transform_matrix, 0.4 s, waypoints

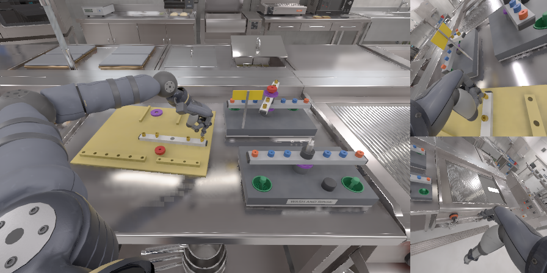R 458 -329 351, 0 0 -100, 100 0 0, 96, tips 15 -12 123, 21 106 124, 4 106 125, -13 107 122, -28 104 102. L 522 432 59, 0 0 -100, -89 46 0, 0, tips 21 -44 81, 17 -48 125, 6 -44 74, -10 -40 66, -22 -39 60. Base. Head 41 39. Camera 114 56 500, 58 51 -64, 66 -75 0
right matrix: 0.000 1.000 0.000 0.458 1.000 0.000 0.000 -0.329 0.000 0.000 -1.000 0.351; gripper: 0.096; thumb: 0.015 -0.012 0.123; index: 0.021 0.106 0.124; middle: 0.004 0.106 0.125; ring: -0.013 0.107 0.122; little: -0.028 0.104 0.102
left matrix: -0.460 -0.888 0.001 0.522 -0.888 0.460 0.001 0.432 -0.001 -0.001 -1.000 0.059; gripper: 0.000; thumb: 0.021 -0.044 0.081; index: 0.017 -0.048 0.125; middle: 0.006 -0.044 0.074; ring: -0.010 -0.040 0.066; little: -0.022 -0.039 0.060
base: 0.000 0.000 0.000
head: 0.723 0.689

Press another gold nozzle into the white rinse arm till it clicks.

right matrix: 0.000 1.000 0.000 0.458 1.000 0.000 0.001 -0.329 0.001 0.000 -1.000 0.350
left matrix: -0.460 -0.888 0.001 0.518 -0.888 0.460 0.001 0.434 -0.001 0.000 -1.000 0.031; thumb: 0.022 -0.044 0.080; index: 0.017 -0.049 0.125
